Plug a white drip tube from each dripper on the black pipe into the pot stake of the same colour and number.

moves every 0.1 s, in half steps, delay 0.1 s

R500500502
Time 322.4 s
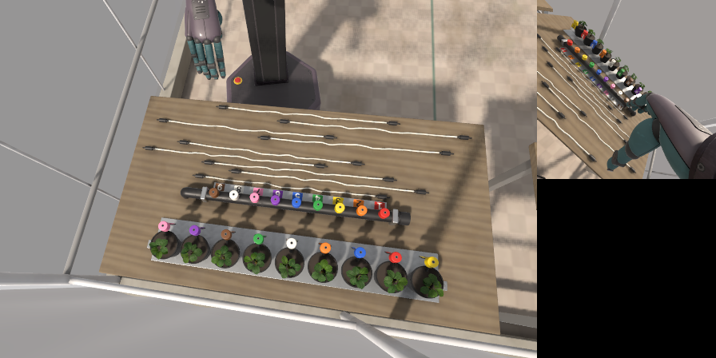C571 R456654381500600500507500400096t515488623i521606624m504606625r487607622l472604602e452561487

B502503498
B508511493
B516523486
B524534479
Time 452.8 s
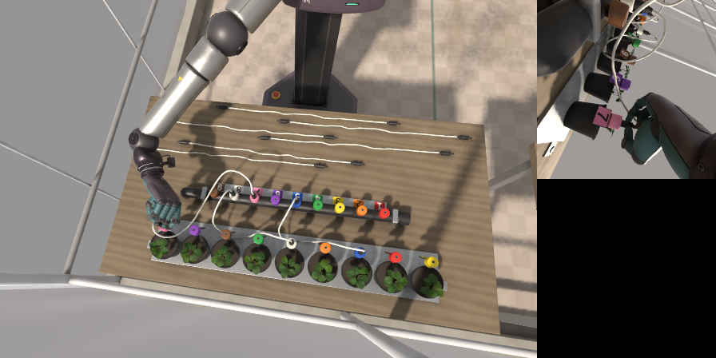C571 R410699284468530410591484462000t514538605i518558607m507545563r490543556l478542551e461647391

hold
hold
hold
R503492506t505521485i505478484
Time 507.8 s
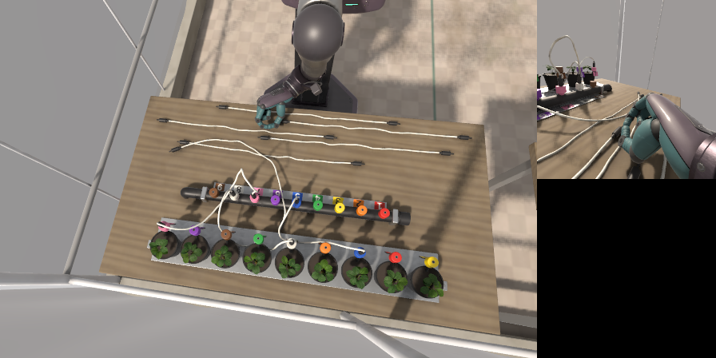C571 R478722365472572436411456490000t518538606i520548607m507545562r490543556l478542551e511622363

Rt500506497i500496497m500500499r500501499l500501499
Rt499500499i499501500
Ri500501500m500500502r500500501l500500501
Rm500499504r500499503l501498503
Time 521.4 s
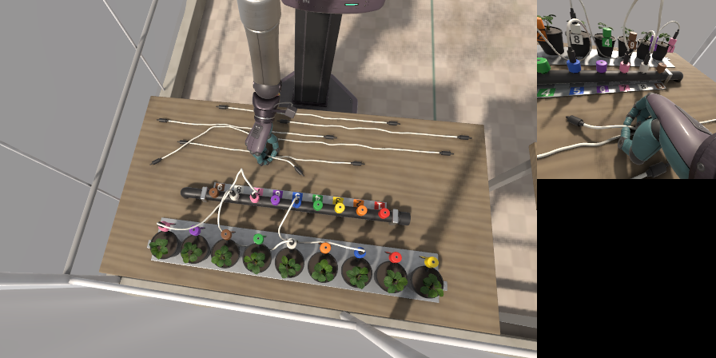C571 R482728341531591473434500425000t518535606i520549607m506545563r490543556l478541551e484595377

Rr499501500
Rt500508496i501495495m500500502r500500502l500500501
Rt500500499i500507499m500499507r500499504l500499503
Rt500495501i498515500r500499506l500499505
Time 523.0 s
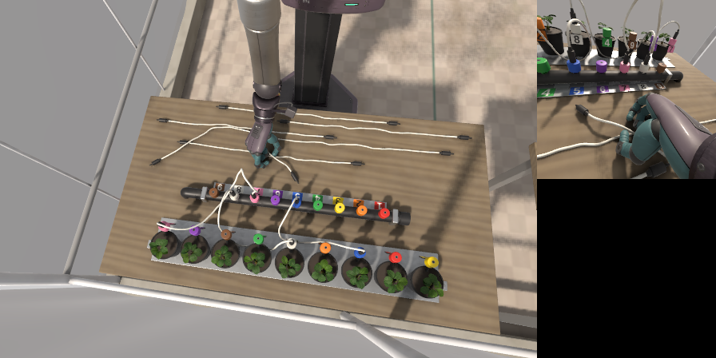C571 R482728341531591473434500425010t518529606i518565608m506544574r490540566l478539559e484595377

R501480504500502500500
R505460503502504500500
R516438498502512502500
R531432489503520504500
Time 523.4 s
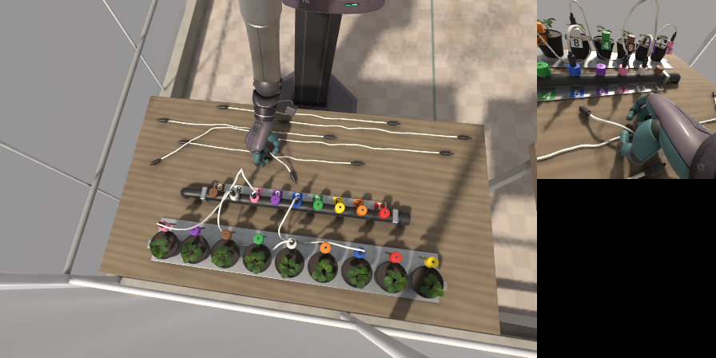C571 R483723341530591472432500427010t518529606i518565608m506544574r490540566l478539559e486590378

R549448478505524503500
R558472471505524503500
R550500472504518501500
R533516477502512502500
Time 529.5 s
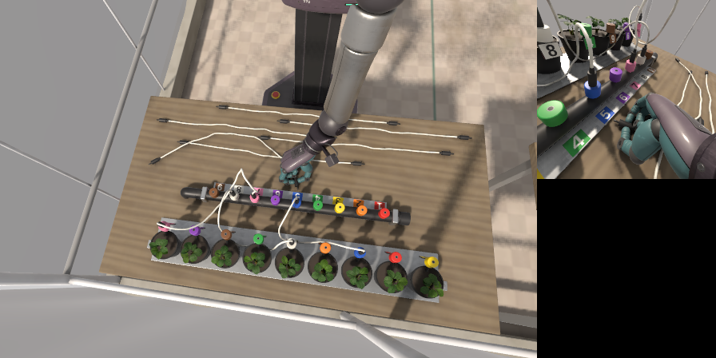C571 R501731323505593463401500485000t518535604i519557606m507544572r490540564l479539558e535599368

Rm500500497r500500497
Rm500500497r500500497l501500498
Ri506474480m500500497l500500498
Rm500500497r500500497l500500498
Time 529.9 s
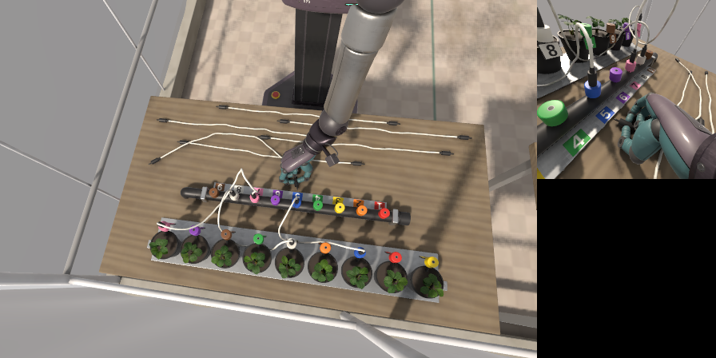C571 R501731323505593463401499485000t519537605i519557606m507544568r490540561l479540555e536599368

hold
Rm500500497r500501497l500501498
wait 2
Rm500501498r499501498l500501498
hold
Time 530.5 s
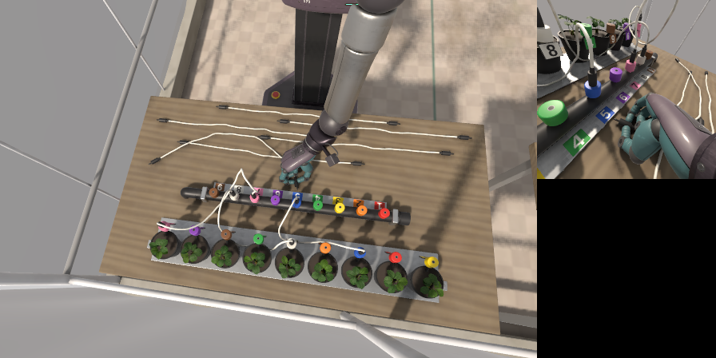C571 R501731323505593463401499485000t519537605i519557606m507544564r490542557l478541551e536599368

R498502502
R498492502
R498480502
R496468501
R496462499t503524483i506476482m500501499r500502499
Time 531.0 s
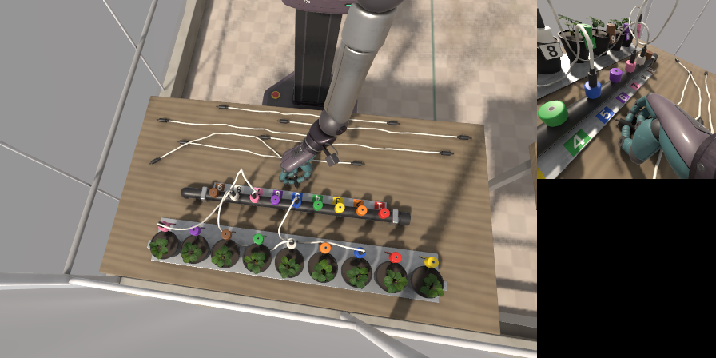C571 R501729323505593463401500485000t518537605i519557607m507545563r490542556l478542551e535597368

R495464497501494506500t503520486i505479485m500501498r500501498l500501499
R495466495502488514500t502517490i504482489m500501497r500501498l500501498
R495462493506478525500t501513493i503486492m500500498r500501499l500501499
R492454489508470535500t501512493m500500501
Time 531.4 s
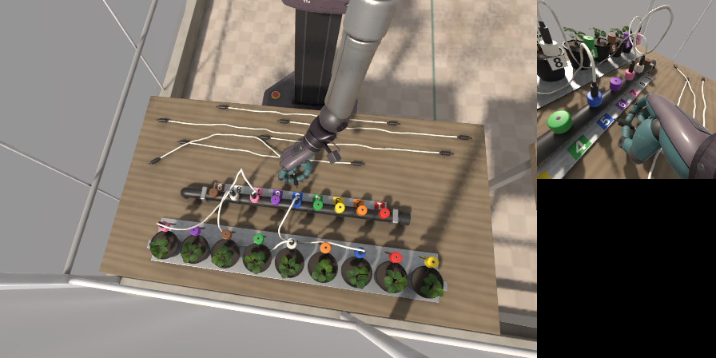C571 R500723322503593464402495481000t518537605i519557607m507546561r490543554l478543549e537593370

R492444485509462543500
R487438482510458549500r500500501l501499501
R487432480510456551500t502516490i504484489
R486430478510456551500t502519488i504481487m500499501
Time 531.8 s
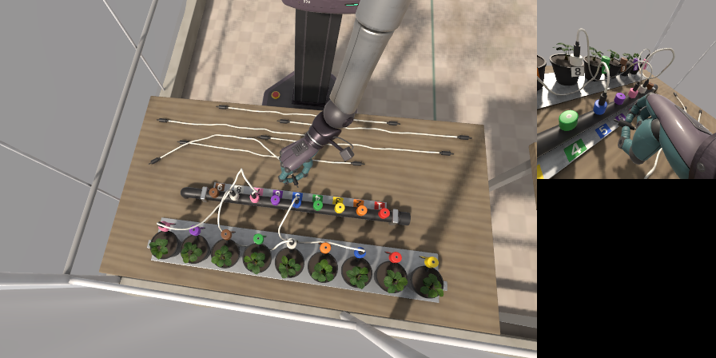C571 R498712318483593468416470456001t518536605i519557607m507546562r490543555l478542550e545590373

R486432478510456551500t503522486i505479485
R484438476510456551500t503524483i505477482
R483442472510456553500t504527480i506475479
R481448469510456553500t504528479i506474478
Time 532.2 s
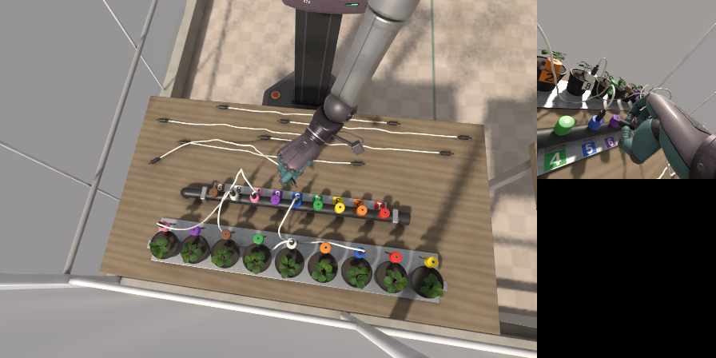C571 R495702314466588468439453436000t518536605i519557607m507545563r490543555l478542550e551589376

R478454465510456553500
R476460463510456551500
R475466459510454551500
R473470456510454551500
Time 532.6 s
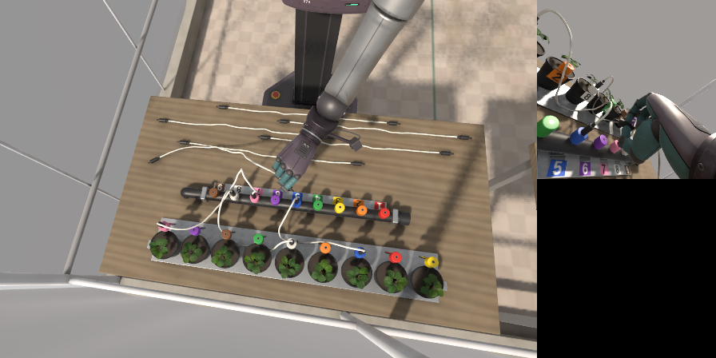C571 R491694308449577462475444421000t518537605i519557607m507545563r490543555l478542550e554592376

R470476450510454551500
R468482448510456551500
R467488444510456551500
R465492443510456553500e488560476
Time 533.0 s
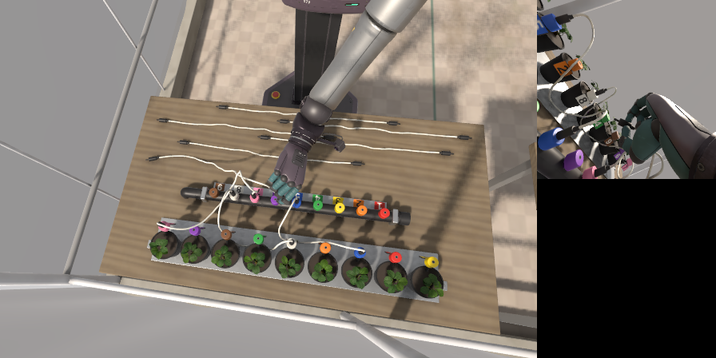C571 R486689298439563451515448416000t518537605i519557607m507545563r490543555l478542550e553599373

R462494441512454553500e482562475
R464496441512454551500
R465496445510456551500
R466502449510456549500
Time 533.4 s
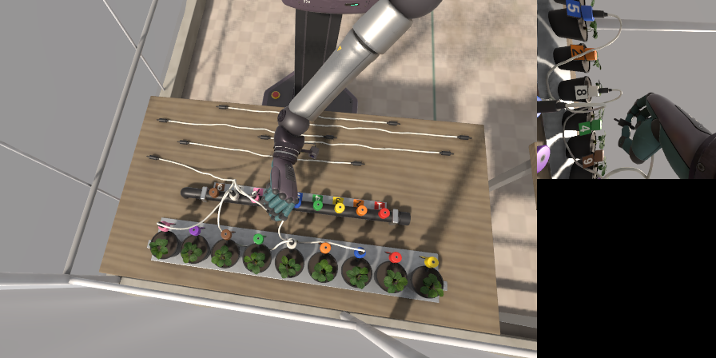C571 R480688287437547438551465421000t518537605i519557607m507545563r490543555l478542550e549609368

R466512451509460545500
R466522453508464539500
R472528462507474529500
R478528473505480521500t504524483i506476481m500501499
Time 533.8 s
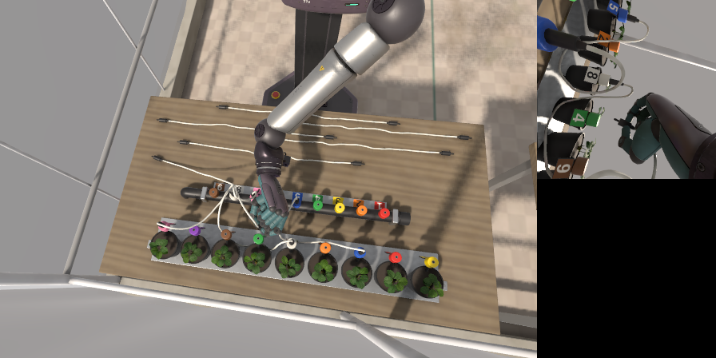C571 R474690277442534426575486435000t518537605i519557607m507545563r490543555l478542550e542620365

Rt503520486i505479484
R493508497501494506500t502517490i504482488m500501498r499501499l500501499
Rt501513493i503486492
Rt501512493m500499500
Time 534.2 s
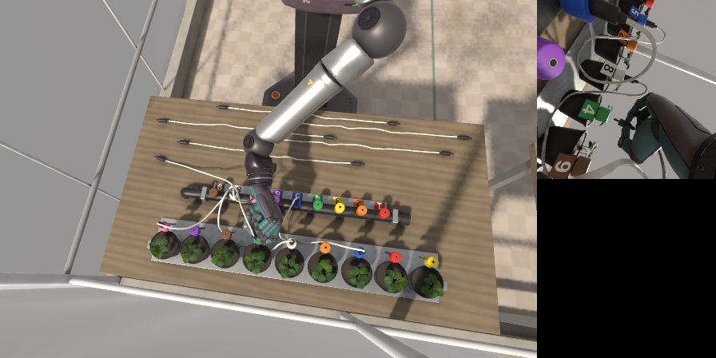C571 R472693275445531423580493440000t518536605i519557607m507546561r490544555l478543550e540623364

Rr500500501l500499501
hold
hold
hold
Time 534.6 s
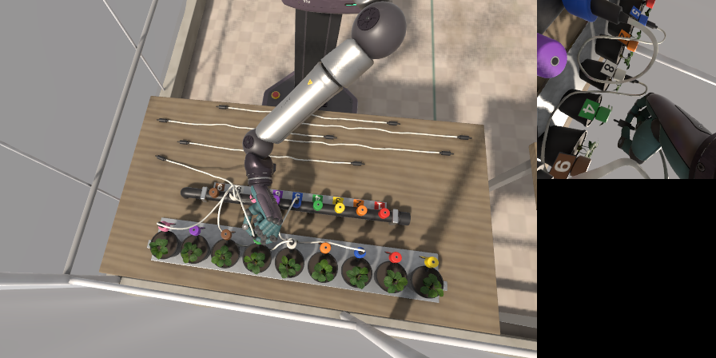C571 R472693275445531423580493440000t518536605i519557607m507545562r490544555l477542550e540623364

hold
hold
hold
hold
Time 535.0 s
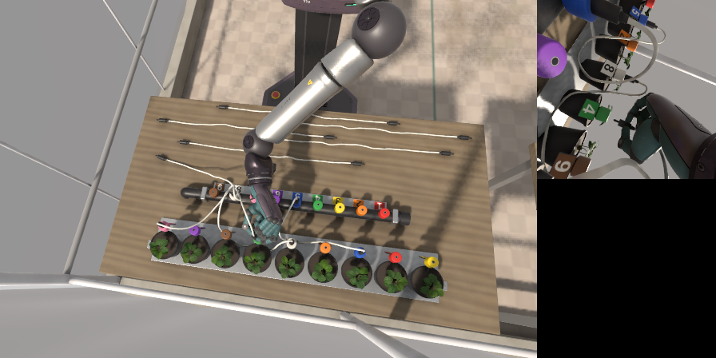C571 R472693275445531423580493440000t518536605i519557607m507545562r490544556l477542550e540623364

hold
hold
hold
hold
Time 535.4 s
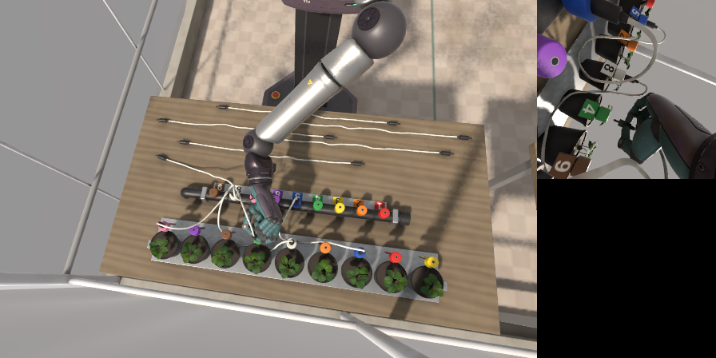C571 R472693275445531423580493440000t518536605i519557607m507545562r490544556l477542550e540623364

hold
hold
hold
hold
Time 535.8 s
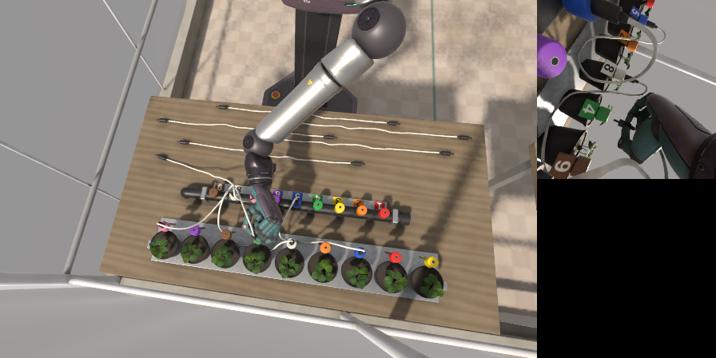C571 R472693275445531423580493440000t518536605i519557607m507545562r490544556l477542550e540623364

hold
hold
hold
hold
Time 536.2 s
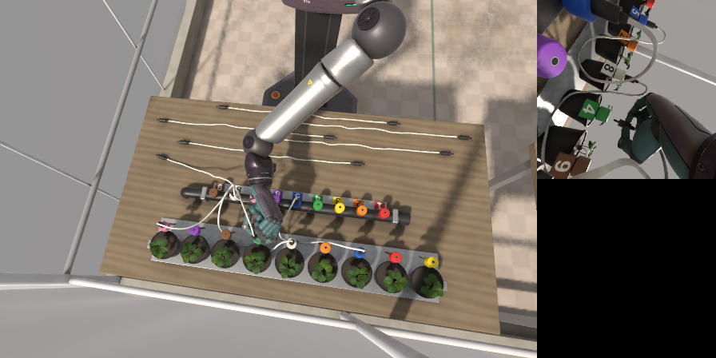C571 R472693275445531423580493440000t518536605i519557607m507545562r490544556l477542550e540623364

hold
hold
hold
hold
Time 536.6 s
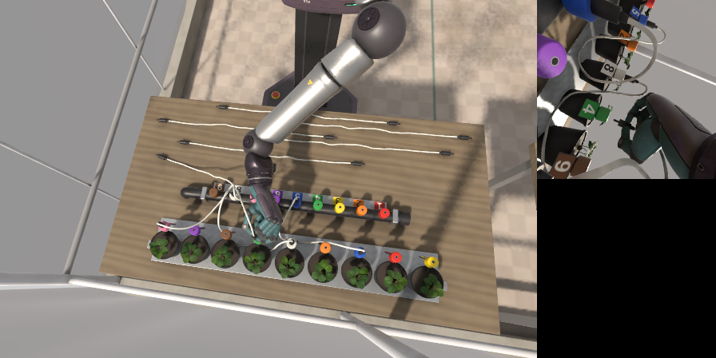C571 R472693275445531423580493440000t518536605i519557607m507545562r490544556l477542550e540623364

hold
R500500502504500499500
R502502502508500499500
R504504499512500500500
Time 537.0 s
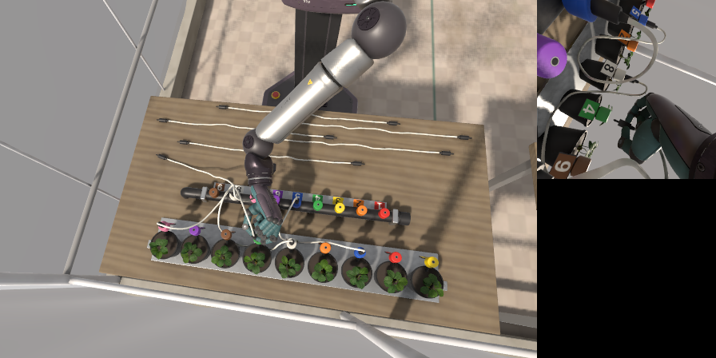C571 R472693275445532423580493440000t518536605i519557607m507545562r490544556l477542550e540623364

R504506499516500499500
R502506500514500500500
R500506502512500500500
R501508504
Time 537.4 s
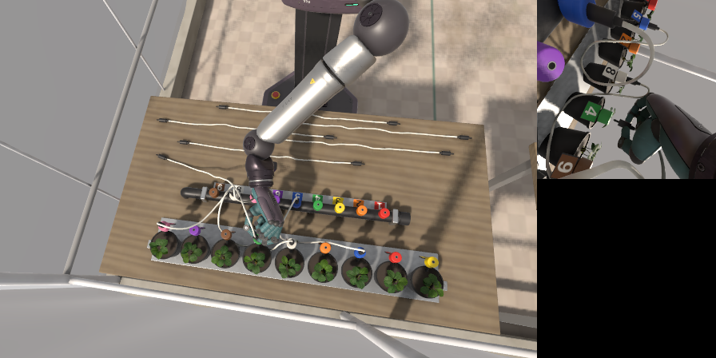C571 R473695274445539426580499440000t518536605i519557607m507545562r490544556l477542550e540621364

R500508502
R500510502
R500510502
R498510502
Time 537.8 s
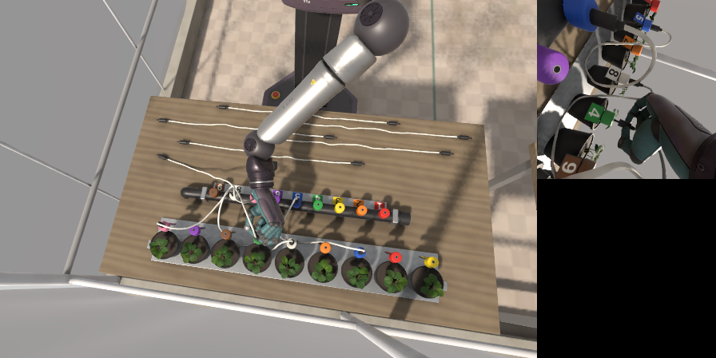C571 R473696274445540427580500440000t518536605i519557607m507545562r490544556l477542550e540622364

R498512502t502515492i503485490m500500501r500499500
Rt503518490i504483488
Rt504521487i505480485
Rt505523485i505478483
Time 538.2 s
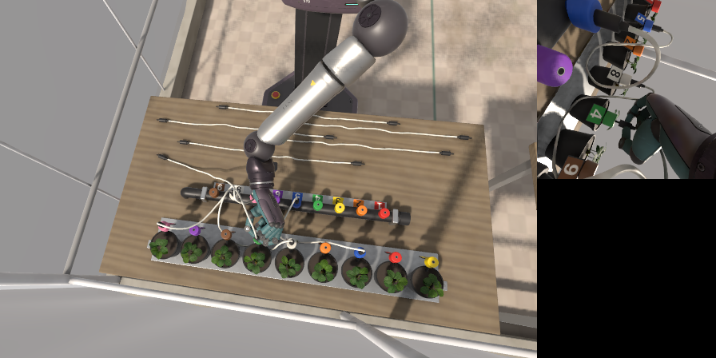C571 R473697274445540427580499440000t517536605i519557607m507545562r490543556l477542550e540622364

Rt505526482i506476480
Rt506528479i507474477
hold
R499508506495500497500
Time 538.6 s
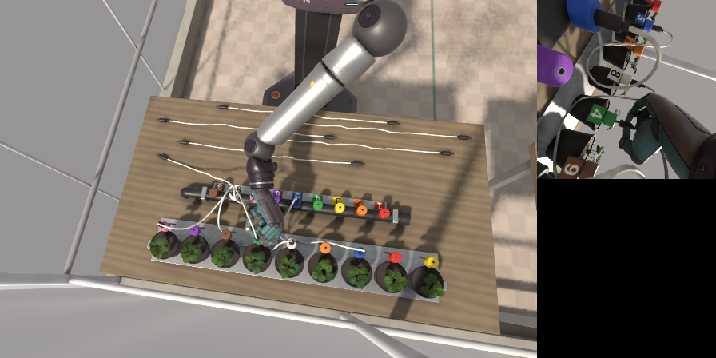C571 R473697274445540427580500440000t517536605i519557607m507545562r490543556l477542550e540622364

R497510507493500493500
R497516507491500491500
R495524507493498491500
R495528507493486491500
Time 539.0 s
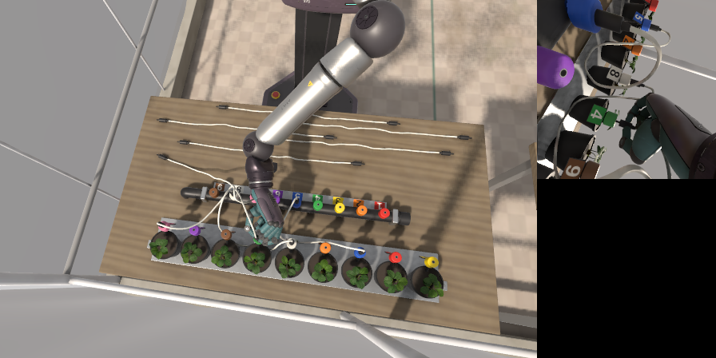C571 R473698274446539425580494440000t516537605i518557607m507545562r490543556l477542550e538624364

R495532507495474493500
R493532507497462494500
R495532505499454496500
R495530505502450498500e423556500
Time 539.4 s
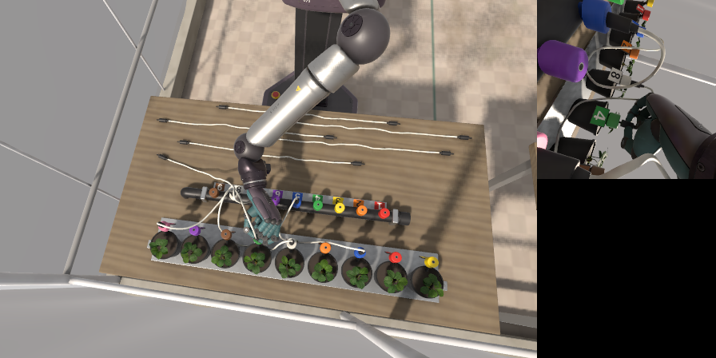C571 R473699274461538416588488453000t514538604i518558607m507545562r490543556l477542550e528629363

R495530505502452498500t509527480i507471478e424558504
R495528507502466500500
R495528507
hold
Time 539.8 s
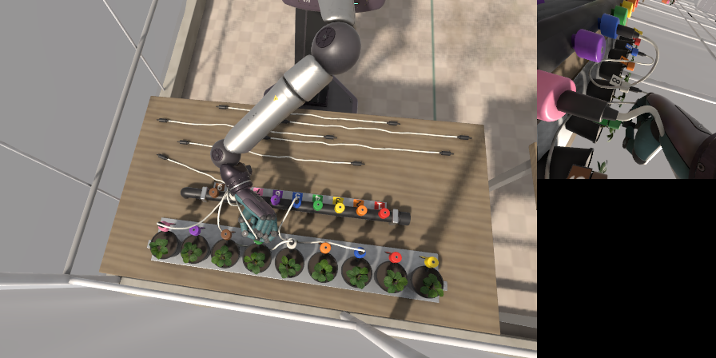C571 R474700274483538409596487477000t511539603i518559607m507545562r490543556l477542550e519635363

hold
R497514505
R498504502
R498502502
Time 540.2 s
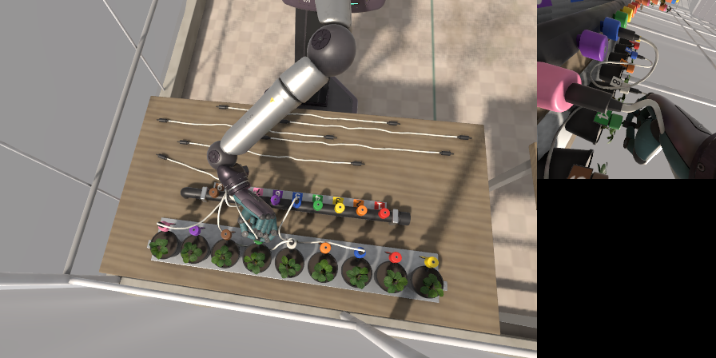C571 R474700274484538409597487478000t511539604i518559607m507545562r490543556l477542550e519634363

hold
hold
R497508505493500495500
R495510507490500489500
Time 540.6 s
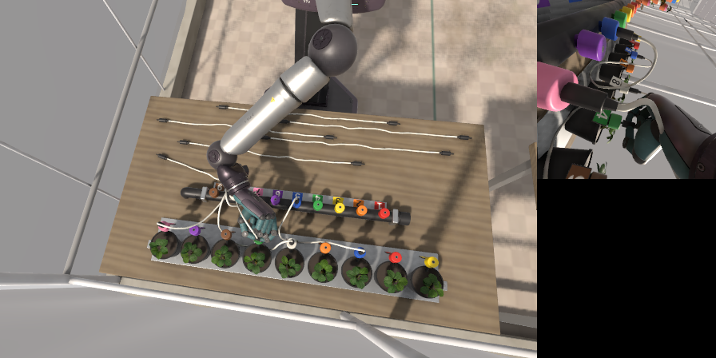C571 R474699274484538409597487478000t512539604i519559607m507545562r490543556l477542550e519634363

R495512507490500489500
hold
hold
hold
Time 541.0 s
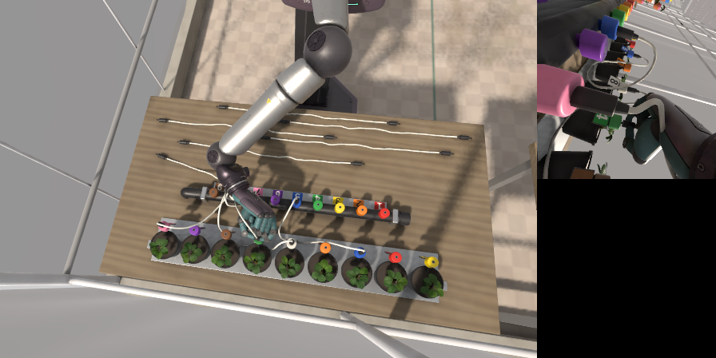C571 R474699274486535407596481478000t512539604i519559607m507545562r490543556l477542550e517635363

hold
R497514507498500500500
R497518507498502498500
R497522509497506496500
R497526509497514496500
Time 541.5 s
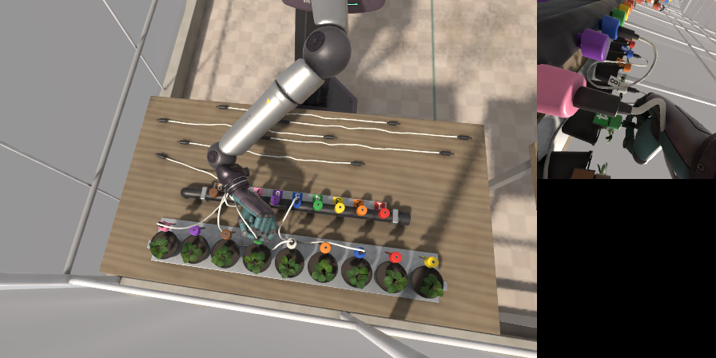C571 R474700274485533407595480478000t511540604i518559607m507545562r490543556l477542550e517636363

R497530509497524496500
R497532509500534498500
R497532509502540498500
R497532509502542500500
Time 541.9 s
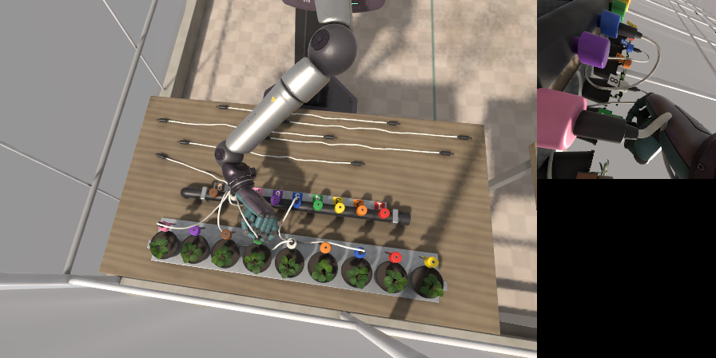C571 R474700274474532409591477466000t509540603i518559607m507545562r490543556l477542551e523633363

R497526509500540500500
R497526509502536502500
R495526509502524502500
R495526509502514502500
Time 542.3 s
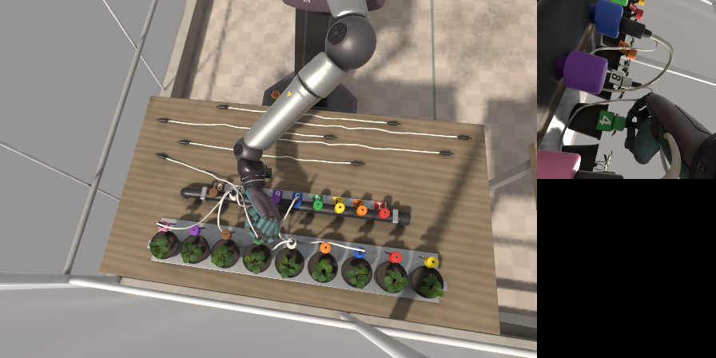C571 R473701275455532417581476447000t509540603i518559607m507545562r490543556l477542551e530629363

hold
hold
hold
hold
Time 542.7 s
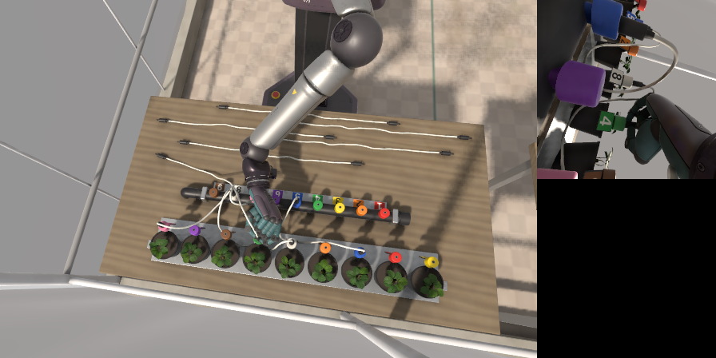C571 R473701275452532418580476444000t509540603i518559607m507545562r490543556l477542551e530628363

R497516507
R499506504
R498498502
R500490502
hold
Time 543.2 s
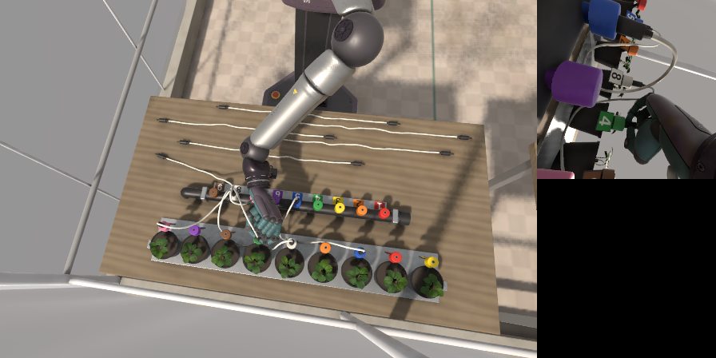C571 R473701275452533419579477444000t510540604i519559607m507545562r490543556l477542551e531627363

R500492502
Rt510523483i506473481r500501499
Rt509520486i505476484m500501499l500501499
Rt509519487i505477485
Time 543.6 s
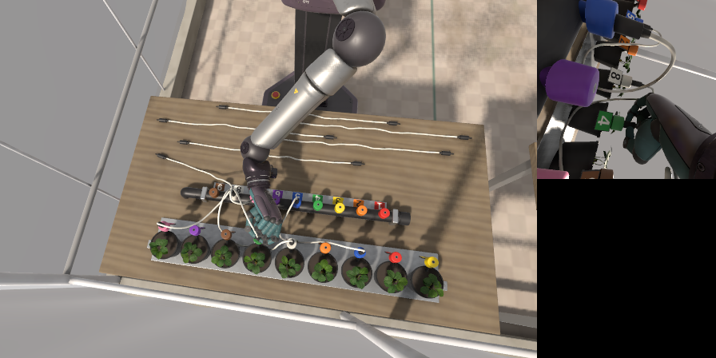C571 R473700275452533419579478443000t511539604i519558607m507545562r490543555l477542550e531627363

Rt509521486i505477484l501500500
R498498502t508516491i503483489m500499503r500499502l501499501
Rt507503498i501497497m500498507r500497506l501498504
Rt506493501i499507500m500498511r500497507l501498506
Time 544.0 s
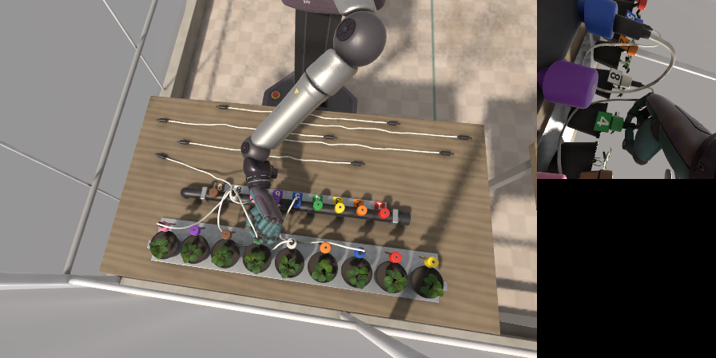C571 R473700275451532419579477444000t512537605i519557607m507545563r490543556l478542550e531627363

Rt506492502i499508500r500498508
Rt504493502i498508501m500500506
Rt501497501i499503501r500499503l500500502
Rr500500502
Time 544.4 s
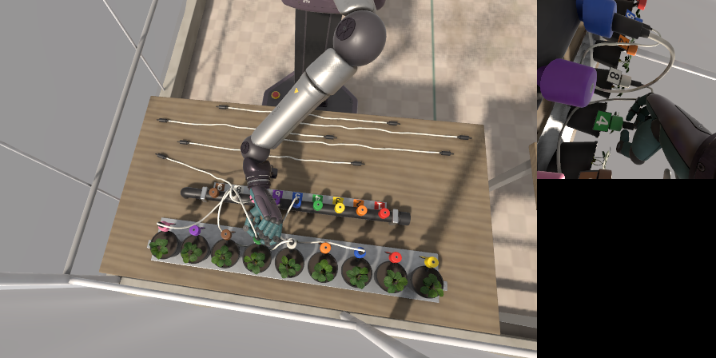C571 R473700275451533419579477443011t518529607i518565608m507543574r490540565l478540557e531627363

Ri500499500l500500502
Rt499501500
R498500502m499500500
R498502502l500499501
hold
Rm500500501
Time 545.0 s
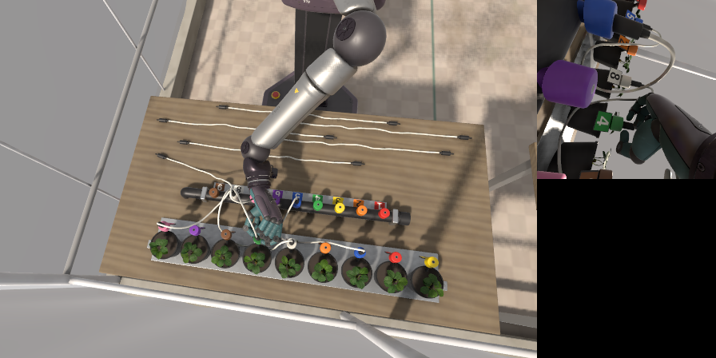C571 R473700275451533419579477443010t517529607i518565608m506543574r490540566l478540559e531627363

Rl501500501
hold
Rt501500499
R504496510
R512490526
R526474547501504496500
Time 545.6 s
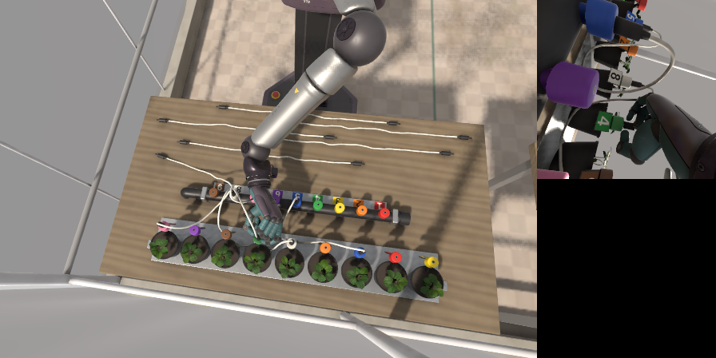C571 R474700276451533419579478443009t518530606i518565608m506543575r490540566l479539560e532626363

R535454565505512491500e561434513
R537440583508520485500e572410521
R530438601511528482500e571398529
R520442616511530480500e560394535
